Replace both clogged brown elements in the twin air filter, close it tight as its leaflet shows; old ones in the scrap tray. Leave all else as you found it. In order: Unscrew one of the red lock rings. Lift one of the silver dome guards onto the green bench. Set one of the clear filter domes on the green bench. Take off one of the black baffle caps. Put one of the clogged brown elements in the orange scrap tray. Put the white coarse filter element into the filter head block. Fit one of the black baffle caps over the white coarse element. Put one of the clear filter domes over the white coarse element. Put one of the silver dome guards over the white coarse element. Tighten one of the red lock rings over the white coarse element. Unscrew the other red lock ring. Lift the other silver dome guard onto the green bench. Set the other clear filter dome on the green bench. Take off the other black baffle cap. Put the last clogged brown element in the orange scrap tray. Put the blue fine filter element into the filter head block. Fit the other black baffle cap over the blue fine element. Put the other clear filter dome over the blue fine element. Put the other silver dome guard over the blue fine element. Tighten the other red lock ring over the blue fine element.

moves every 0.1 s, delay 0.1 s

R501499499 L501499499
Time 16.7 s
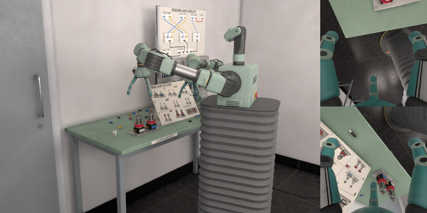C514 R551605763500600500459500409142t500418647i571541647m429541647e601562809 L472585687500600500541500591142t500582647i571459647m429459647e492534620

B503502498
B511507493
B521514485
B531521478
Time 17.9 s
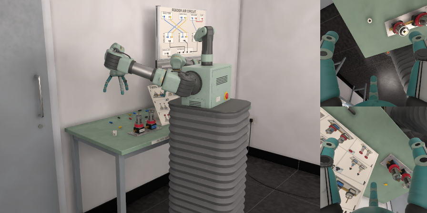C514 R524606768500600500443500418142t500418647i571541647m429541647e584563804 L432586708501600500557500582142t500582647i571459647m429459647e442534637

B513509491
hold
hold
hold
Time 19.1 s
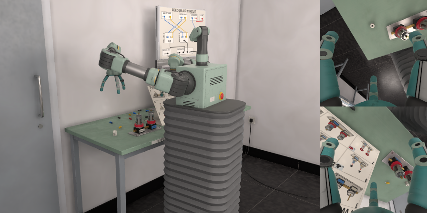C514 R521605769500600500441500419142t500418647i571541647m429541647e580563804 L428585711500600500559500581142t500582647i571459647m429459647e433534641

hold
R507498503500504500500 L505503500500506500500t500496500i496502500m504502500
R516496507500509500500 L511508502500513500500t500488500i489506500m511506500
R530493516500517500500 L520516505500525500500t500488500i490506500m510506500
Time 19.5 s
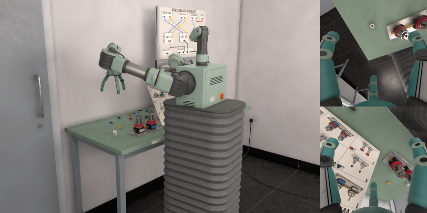C514 R522605770500600500438500421142t500418647i571541647m429541647e582563804 L429587712500600500563500578137t500577647i566462647m434462647e433535641

R543491524500524500500 L529523508500536500500t500490500i491506500m509506500
R558489534500533500500 L536531511500546500500t500494500i491506500m509506500
R570487541500540500500 L540535513500553500500t500495500i490506500m510505500
R577486545500544499500 L542538514501556500500t500495500i490505500m510505500
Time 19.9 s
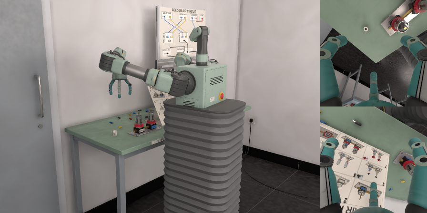C514 R538602780500600499417499445142t500418647i571541647m429541647e603562802 L439595715500600499591500543110t500565647i554470647m446469647e433538645

R581485546501546499500 L544538514501557499500t500494500i490505500m510505500
R581485547501547499500 L544539513500558499500t500492500i490505500m510506500
R582484546501548499500 L543539512500557499500t500492500i496502500m504502500
R581484547500548499500 L540537512500554500500t500491500i496502500m504503500
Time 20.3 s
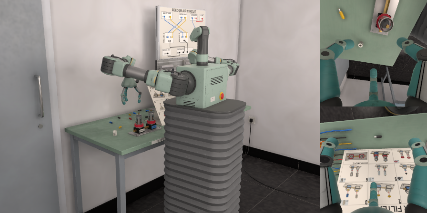C514 R564598795500600500400500493142t500418647i571541647m429541647e631561790 L453608720500600499598500480088t500556647i543475647m457475647e434544652

R580485546500546499500 L536534511501549500500t500492500i498502500
R573487541500542499500 L527529508501536500500t500502500
R563488535501536499500e530490472 L517524504500522500500t500497500i491506499m509505499e502517514
R548490526501528499500e519489481 L508516501500510500500t500499500i499501500m501501500
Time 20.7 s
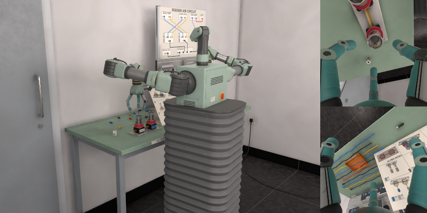C514 R588594809500600499409500541142t500418647i571541647m429541647e646560778 L462618723500600500579500439080t500552647i540477647m460477647e435548659

R533492519501520499500e512488487 Lt500492499i493503499m507504499
R519495510 Lt500497499i504498500m496498500
Lt500498500i503498500
R504498501501502500500
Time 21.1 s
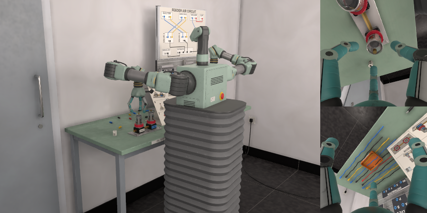C514 R597593814500600499417501556142t500418647i571541647m429541647e650557775 L463621723500600500577500437075t500547646i539478646m461478646e435550660

hold
hold
hold
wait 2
R499497497 L500498497
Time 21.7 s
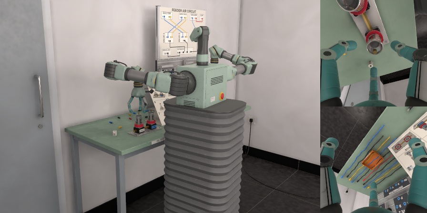C514 R597592815500600500417500556142t500418647i571541647m429541647e650557774 L463621723500600500577500437077t500547647i540477647m459477646e435550660

L500497497
hold
hold
hold
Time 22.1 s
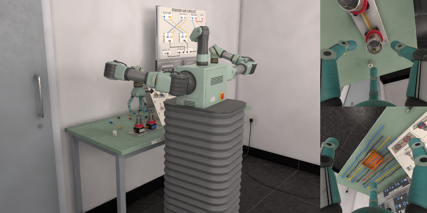C514 R597592814500600500417500556142t500418647i571541647m429541647e650557774 L463620723500600500577500437077t500547647i540477647m459477646e435550659

L501507497
L501516496t500496500i497502500m503502500
L501529496t500494499i492504499m508504499
L501538497t500497500i497501500m503501500
L501544498t500493499i492505499m508504499
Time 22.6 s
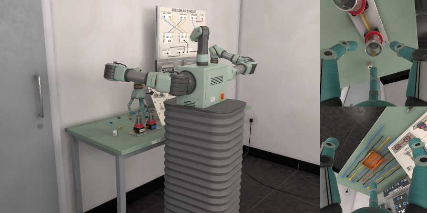C514 R597592814500600500417500556142t500418647i571541647m429541647e650557774 L463626722500600499577500437068t500542646i536479646m464479646e434555660

L501546499t500501500i502499500m499499500
L501541499
R501498498 L501532499t500497501i497501501m503502501
L500519498t500489501i494504501m507504501
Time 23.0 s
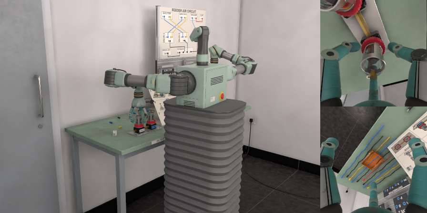C514 R597592814500600500417500556142t500418647i571541647m429541647e650557774 L463639722500600499578500437066t500542646i535480646m465480646e434562661

L500509498t500497500i496502500m504502500
Lt500487496i483510495m517510495
Lt500478491i471516486m528517486
Lt500472488i465520480m535520480
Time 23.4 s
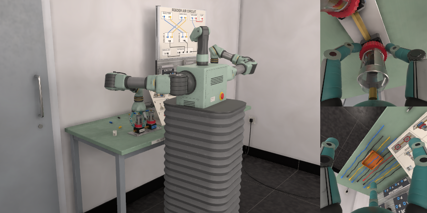C514 R597592814500600500417500556142t500418647i571541647m429541647e650557774 L463644722500600500577500437053t500534646i530483646m470483646e434565661

L500499498500496500500i466519481m533520481
L500499498500476500500t500474489i467519482m533519482
L500499498501452500500e499515496
L500499498501432500500m532520482
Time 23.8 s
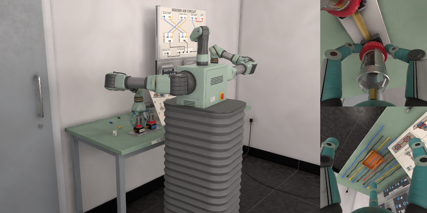C514 R597592814500600500417500556142t500418647i571541647m429541647e650557774 L463644722500600500581500441051t500533645i530484646m471482646e434566661

L500499498501423500500
L500499498500420500500
L500499498500420500500e502525498
L500499498500419500500
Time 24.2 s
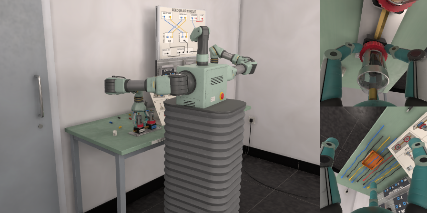C514 R597592814500600500417500556142t500418647i571541647m429541647e650557774 L463644722500600500597500526051t500533646i530484646m472483646e434574659

L500499498501419500500i466517482
L500499498501419500500
L500499498500419500500e505527498
L500499498500419500500
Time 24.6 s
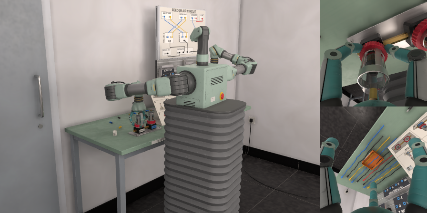C514 R597592814500600500417500556142t500418647i571541647m429541647e650557774 L463644722500600500551500586051t500533646i530484646m472483646e435580658

L500499498500419500500
L500499498500419500500
L500499498500419500500
L500499498500419500500e509527500
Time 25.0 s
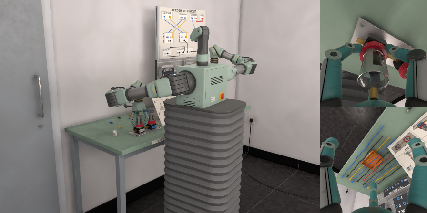C514 R597592814500600500417500556142t500418647i571541647m429541647e650557774 L463644722500600500465500594051t500534646i529484646m471483646e436588657

L500499498500420500500
L500499498500422500500
L501499498500424500500
L501499498500425500500e506511503
